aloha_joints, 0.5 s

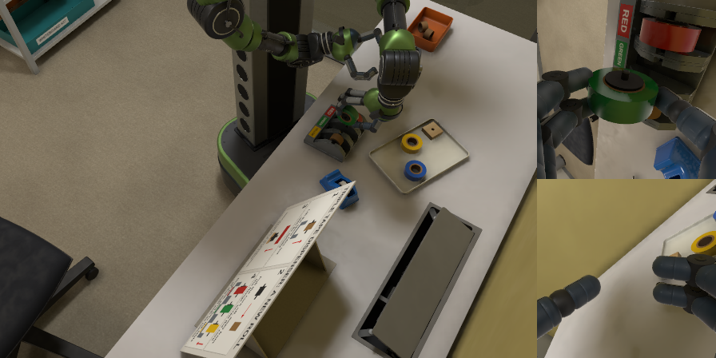R joints -85 -20 70 33 69 93, 292 46 143, 95 30 -2, 23 -77 -60, 38, tips 0 -28 129, 12 27 130, -12 27 130. L joints -41 14 76 -1 -91 -117, 354 -121 109, -59 -22 -78, 72 30 -63, 42, tips 0 30 144, 12 -35 146, -12 -25 146. Torso joints 726. Base. Camera 888 -790 1127, -42 33 -85, 61 79 0
[-0.723, 0.251, 1.324, -0.024, -1.580, -2.035, 0.34, 0.000, 0.030, 0.144, 0.012, -0.035, 0.146, -0.012, -0.025, 0.146, -1.477, -0.343, 1.220, 0.584, 1.207, 1.628, 0.30, 0.000, -0.028, 0.129, 0.012, 0.027, 0.130, -0.012, 0.027, 0.130, 0.726, 0.000, 0.000, 0.000]

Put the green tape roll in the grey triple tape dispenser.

[-0.724, 0.270, 1.180, -0.023, -1.457, -2.022, 0.21, 0.000, 0.020, 0.142, 0.012, -0.018, 0.143, -0.012, -0.027, 0.146, -1.476, -0.343, 1.220, 0.583, 1.207, 1.628, 0.30, 0.000, -0.029, 0.129, 0.012, 0.027, 0.130, -0.012, 0.027, 0.130, 0.726, 0.000, 0.000, 0.000]
